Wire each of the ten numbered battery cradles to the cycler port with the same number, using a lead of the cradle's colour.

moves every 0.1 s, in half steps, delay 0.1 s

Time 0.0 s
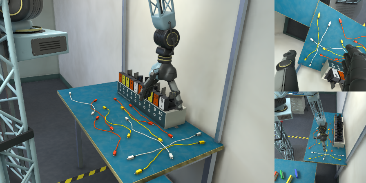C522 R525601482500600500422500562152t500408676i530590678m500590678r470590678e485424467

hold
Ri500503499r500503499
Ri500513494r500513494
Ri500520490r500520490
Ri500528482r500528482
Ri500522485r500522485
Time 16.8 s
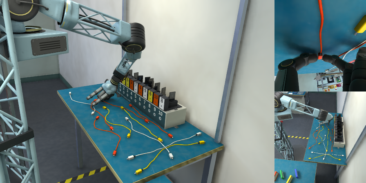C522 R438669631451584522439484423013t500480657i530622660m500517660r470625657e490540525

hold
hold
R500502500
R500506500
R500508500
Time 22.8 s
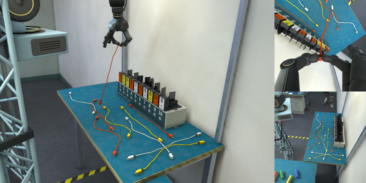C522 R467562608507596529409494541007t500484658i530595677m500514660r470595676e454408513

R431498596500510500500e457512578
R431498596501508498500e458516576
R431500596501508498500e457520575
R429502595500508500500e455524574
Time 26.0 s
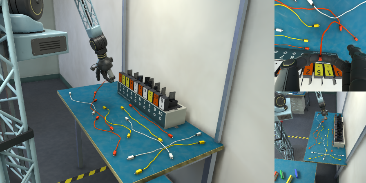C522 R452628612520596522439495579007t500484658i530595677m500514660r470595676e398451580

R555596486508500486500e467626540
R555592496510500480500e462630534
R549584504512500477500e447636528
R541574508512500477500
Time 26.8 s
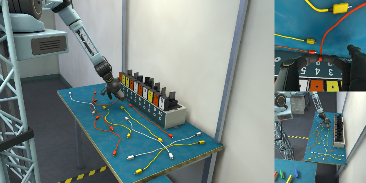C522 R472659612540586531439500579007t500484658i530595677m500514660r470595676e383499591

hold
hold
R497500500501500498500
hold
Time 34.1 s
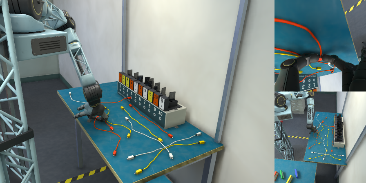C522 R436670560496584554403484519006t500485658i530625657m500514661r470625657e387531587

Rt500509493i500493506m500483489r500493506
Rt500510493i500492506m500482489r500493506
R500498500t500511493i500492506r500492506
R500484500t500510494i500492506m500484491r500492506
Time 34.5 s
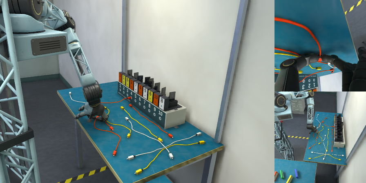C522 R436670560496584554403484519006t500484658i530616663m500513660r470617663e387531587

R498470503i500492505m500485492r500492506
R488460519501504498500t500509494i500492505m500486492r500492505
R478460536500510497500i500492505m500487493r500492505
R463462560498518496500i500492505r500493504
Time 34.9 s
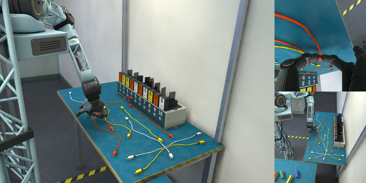C522 R435664562498584554403484520006t500484658i530608669m500513660r470608670e386526589

R454468575498522496500i500492504r500493504
R448472586498526496500i500492504r500494503
R449474592498528496500t500508495i500493504m500488494r500495503
R460478600498530493500r500496502
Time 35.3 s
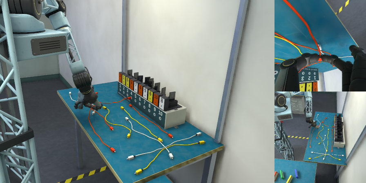C522 R426658578509585552408487536006t500484658i530599674m500513660r470600674e375508590

R479482604496532492500i500497502r500496501
R512486604495534494500i500498501r500498500
R541492598496532495500r500498501
R567500585496530495500
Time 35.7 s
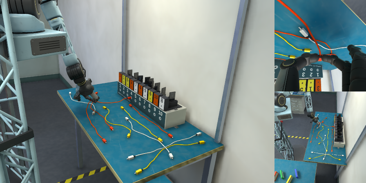C522 R426654601526585546419493559006t500484658i530595676m500513660r470596675e365489588

R579506571496528495500
R591506563496524495500
R595508556498522496500
R592510551497520498500
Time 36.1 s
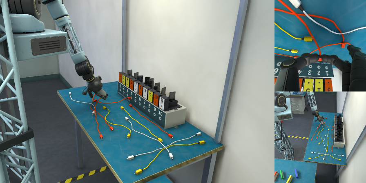C522 R442656613535585539429497571006t500484658i530595676m500513660r470596676e371489589

R584510548497520498500
R575508543497516498500
R564510535500514497500
R546512525
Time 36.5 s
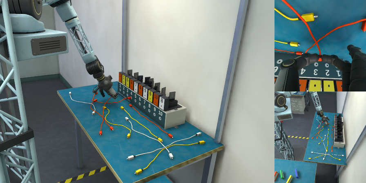C522 R458658622541586532439499579006t500484658i530595676m500513660r470595676e382493590

R532512517500504500500
R517506510500502500500
hold
hold
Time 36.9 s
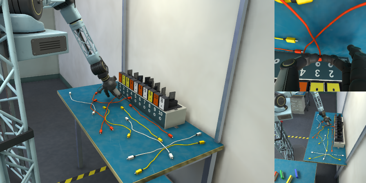C522 R464660626542586530442500581006t500484658i530595676m500513660r470595676e387496591

hold
R503500500
R511500506
R519498512499502502500
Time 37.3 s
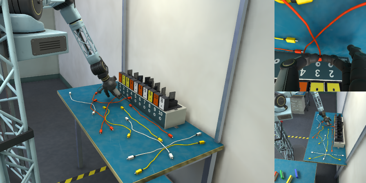C522 R465660626542585530442500581006t500484658i530595676m500513660r470595676e387496591

R528498516
R530498520499502502500
R527498518
R522498514
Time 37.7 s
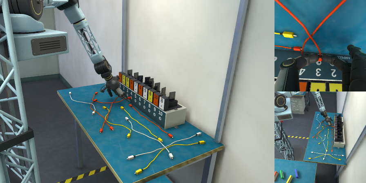C522 R470660629542586529443500582006t500484658i530595676m500513660r470595676e392496591

R516500509
R511500506
R509498504
R509498504
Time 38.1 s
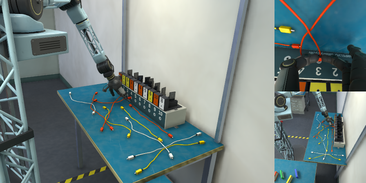C522 R473660631542586529443500582006t500484658i530595676m500513660r470595676e396496590

hold
R503500502
hold
hold
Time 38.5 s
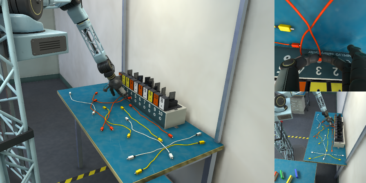C522 R474660631542586529443500582006t500484658i530595676m500513660r470595676e397497590

R506500505500498500500t500512492i500502499m500483490r500501499
R510500507500494500500t500515490i500501499m500478487
R513502512500494500500t500516489m500477486r500500499
R516502515500494500500i500499500r500499500
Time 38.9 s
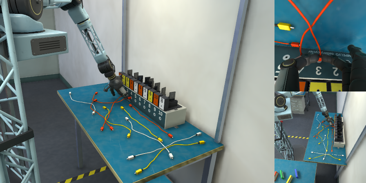C522 R475660632541586530441500581006t500484658i530596676m500514660r470596676e398497590

R518500516500492500500
R516500515502492501500m500476485
R515500514t500515491m500475484
hold
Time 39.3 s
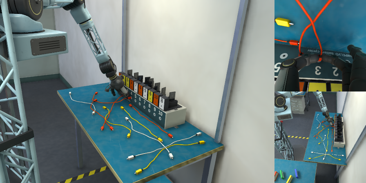C522 R476660633540586531438500579007t500484658i530595676m500515660r470595676e401496590

hold
R504500508t500508496m500486493
R496500502t500501500m500499500
R494500501500498500500t500499500m500501500
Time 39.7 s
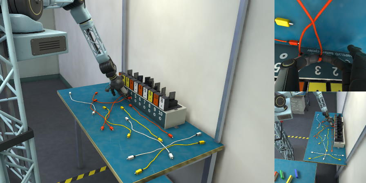C522 R476660633540586532438500579007t500484658i530595676m500514661r470595676e401496590

R493500500
R488492496t500499499m500502500
R483480490t500498499i500502499m500502500r500502499
R484464478t500497499m500503500
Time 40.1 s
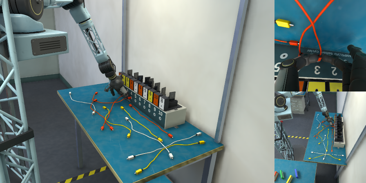C522 R473658632539586532438499578010t500483658i530595676m500516661r470595676e399494590

R493456462t500498500i500508496m500502500r500508496
R511466438499498502500i500515492r500518490
R527482418498498503500t500499501i500517490r500520488
R539496401496498505500t500495500i500519488m500504499r500519488
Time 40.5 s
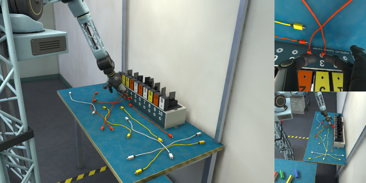C522 R474651623539586532437500578014t500481657i530605671m500518661r470607670e399487589

R542502397496496505500t500492500i500515489m500508499r500512491
R546504395498496506500t500492500r500508494
R549504397498496506500i500505495m500505500r500503497
R554504398496498505500r500505496
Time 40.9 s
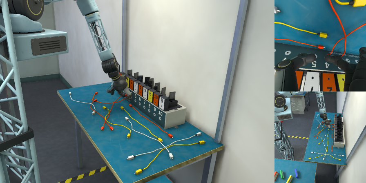C522 R482652602535588532435499576027t500474658i530622659m500524660r470620661e414483587

R554504401496498505500
R556504402496498505500i500501499
R560506403499498504500i500501500
R561506401498498503500
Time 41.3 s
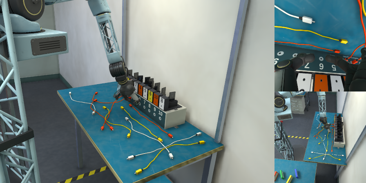C522 R493652582532590530434498575030t500472658i530624657m500525660r470625657e431482581

R562506404498498503500
R563504409498498503500
R565504409499498504500
R570504410498496506500
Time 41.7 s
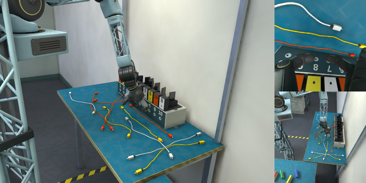C522 R506654563530591530433498574030t500472658i530625657m500525660r470625657e449484573

R571504411
R575504413498498503500
R573504415496498505500
R577504417496498505500
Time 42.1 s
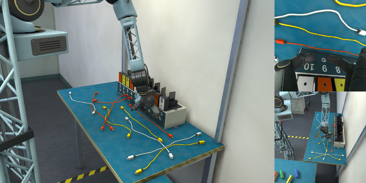C522 R521655545526592529431497572030t500472658i530625657m500525660r470625657e467485561

R578504419498498503500
R577506423498496503500
R573508429498496503500
R564510438498498503500
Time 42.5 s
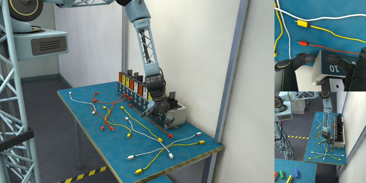C522 R538656526523593528429496570030t500472658i530625657m500525660r470625657e485488542

R551514451498500503500
R532522471499500502500
R515530486
R504522495500500500500
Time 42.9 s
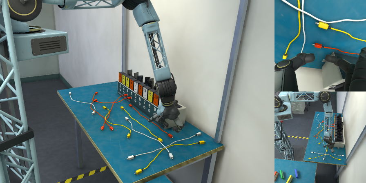C522 R546660519521594527429495570030t500472658i530625657m500525660r470625657e490491535

hold
hold
hold
R500514497
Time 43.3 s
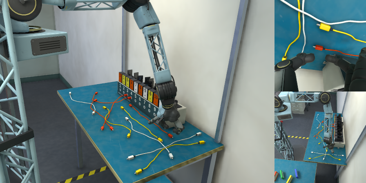C522 R546661519521594527429495570030t500472658i530625657m500525660r470625657e491493535

R498528493500502500500t500502500m500499500
R496536492t500505500m500495500
R498530496t500505500
R498518499t500504500m500495500
